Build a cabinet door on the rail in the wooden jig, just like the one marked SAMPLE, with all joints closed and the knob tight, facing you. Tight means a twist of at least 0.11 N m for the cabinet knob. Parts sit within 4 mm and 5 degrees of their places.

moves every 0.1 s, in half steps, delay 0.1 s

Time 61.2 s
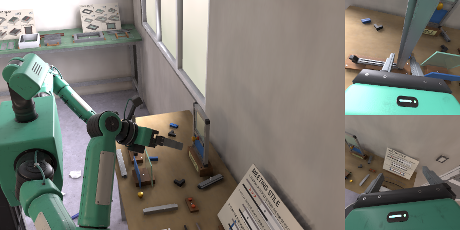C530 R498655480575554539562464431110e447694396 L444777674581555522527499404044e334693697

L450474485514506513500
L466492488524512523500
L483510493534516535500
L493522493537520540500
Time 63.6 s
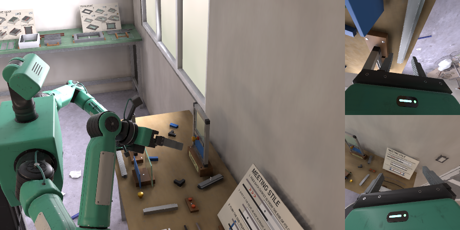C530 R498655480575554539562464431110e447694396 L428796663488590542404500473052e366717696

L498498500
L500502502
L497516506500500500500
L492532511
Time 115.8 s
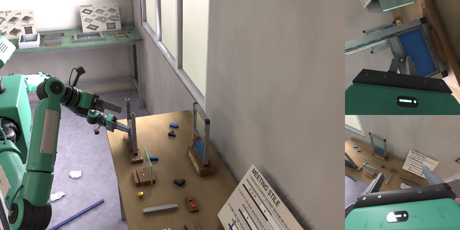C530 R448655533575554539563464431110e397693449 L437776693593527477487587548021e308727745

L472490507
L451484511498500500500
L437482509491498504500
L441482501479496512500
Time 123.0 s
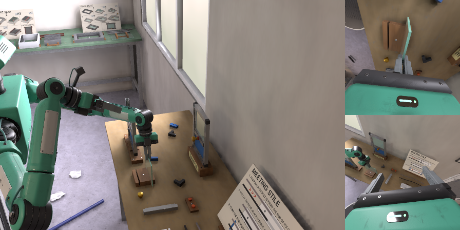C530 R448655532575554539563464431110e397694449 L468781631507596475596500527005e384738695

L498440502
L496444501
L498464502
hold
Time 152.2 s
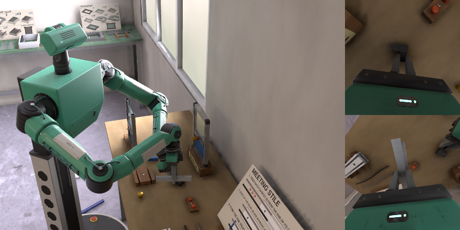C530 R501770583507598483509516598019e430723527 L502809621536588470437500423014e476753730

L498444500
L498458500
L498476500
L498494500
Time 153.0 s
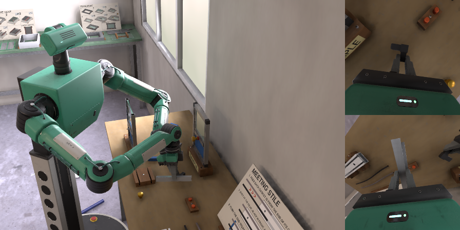C530 R501770583507598483509516598019e430723527 L502798621536588470436500423014e479749731

L451488477500520500500
L430480462498528500500
L419474454496534497500
L414468447496538497500e512500468
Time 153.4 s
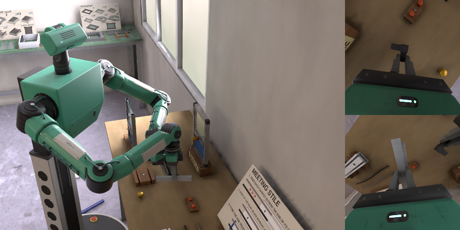C530 R501769583507598483509516598019e430723527 L492796616531588464426500433014e479749729

L415464443496542497500e518498461
L418460440495544495500e518496457
L422456439493548495500
L438452442489548492500
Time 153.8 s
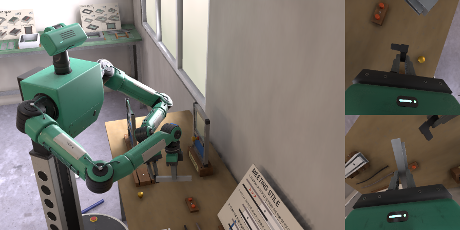C530 R501769583507598483509516598019e430723527 L475788604522586453409501459014e482750721

L453452448489548492500
L474456456487548492500
L492460468488544490500
L506472481488536490500
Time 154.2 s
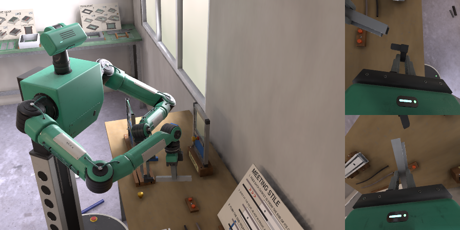C530 R501770583507598483509516598019e430723527 L467779594509581441400505492014e486746715

L512480490491524492500
L509490496494512497500
L502494498498504500500
hold
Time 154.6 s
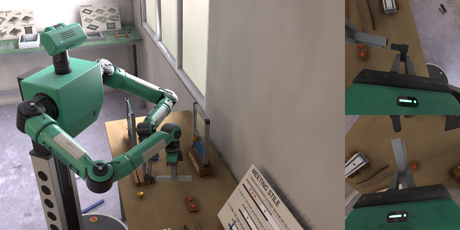C530 R501770583507598483509516598019e430723527 L469776592503577436401510507014e489741717

hold
L501500494492502501500
L504498489486502501500
L506498487482502501500
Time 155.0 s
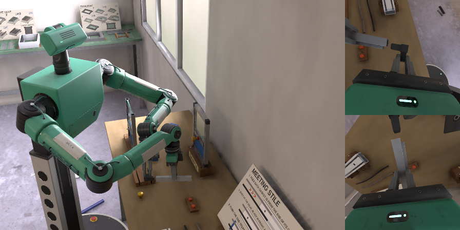C530 R501769583507598483509516598019e430723527 L469776591502575434401509507014e488741718

L506498489484502501500
L507498493
L507498495496500501500
L505498495
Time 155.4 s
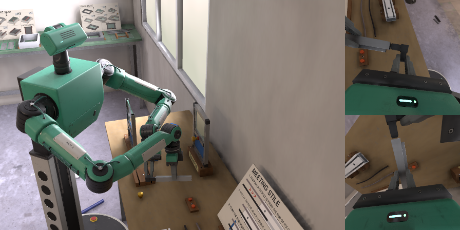C530 R501769583507598483509516598019e430723527 L471775589501568427401509508014e487743721

hold
L501498496
L501498496
L505498497
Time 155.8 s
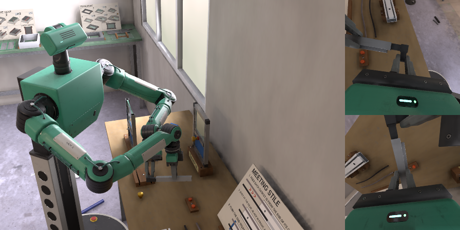C530 R501769583507598483509517598019e430723527 L472776588500568427401509508014e487743721

L508498499
hold
hold
hold
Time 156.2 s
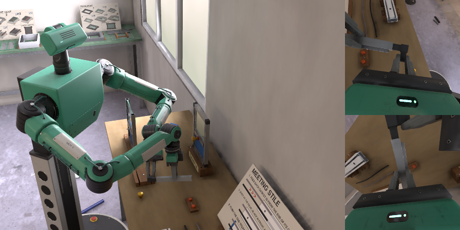C530 R501769583507598483509517598019e430723527 L473776589500568427401508508014e487742721

hold
L506496499
L514496499
L521496498
L521496498
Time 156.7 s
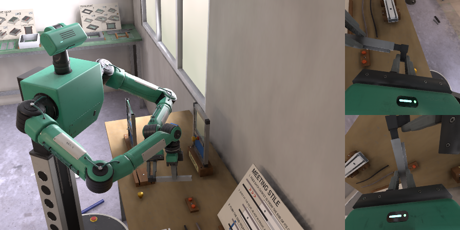C530 R501769583508598483509517598019e430723527 L474776589500568427401508508014e488741721

R493500503502500502500 L523496498
L521496498
L517496497
L513496498
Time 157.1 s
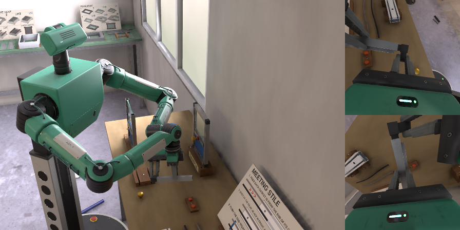C530 R502769583508598482509517598019e431723527 L477775588499569427401508509014e488740721

hold
hold
L502496498502494498500
L500496498505494497500
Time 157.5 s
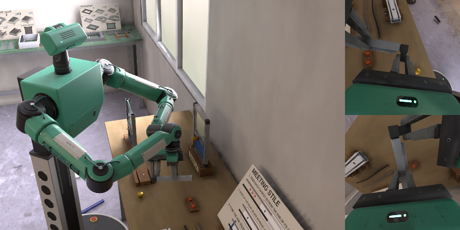C530 R502769583508598482509517598019e431723527 L478775588500568427401509509014e489740721

L498496498505494497500
L498496500505496497500
L500496500
L504498499e507490495
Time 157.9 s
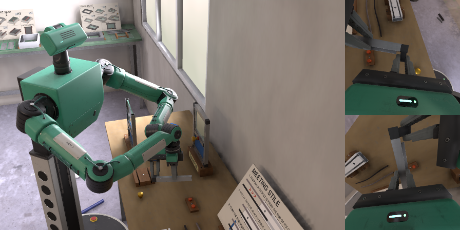C530 R501770583507598483508517598019e430723527 L478775588503571430401510506014e489740719

L509498498e507492497
L508496499
L508496499
L506496499
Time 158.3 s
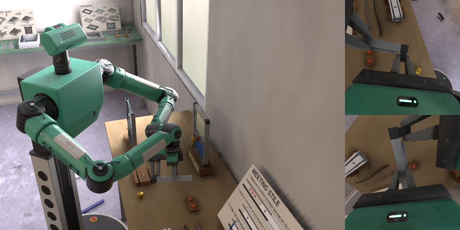C530 R502769583508598483509517598019e430723527 L479775588502571430401510507014e490739719

hold
hold
L500498500
L496498499500496498510
L496498499500498498506
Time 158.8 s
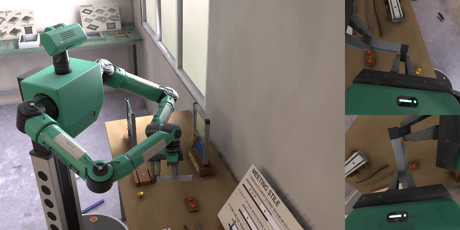C530 R502769583508598483509517598019e430723527 L479775588503571430401510507014e490739719

hold
hold
hold
hold
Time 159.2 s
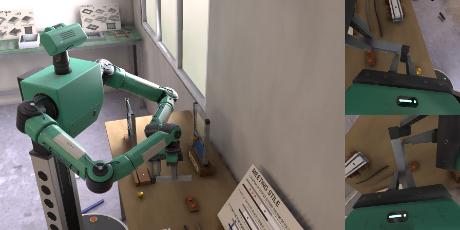C530 R501770583507598483509516598019e430723527 L479775588504571430401511506020e490739719

L496502509
L498504522
L499504536
L499498547
L498478553500498502500
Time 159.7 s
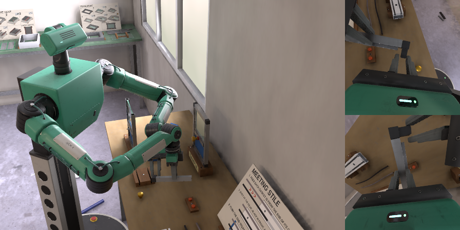C530 R501770583507598483509516598019e430723527 L479776592504571430401511506020e489739723

R498498500500502498500 L502460557502496502500
R498502498505512493500 L515454562506488509500
R501510496512524488500 L530458567511476518500
R501518492519536483500 L547462576516464525500
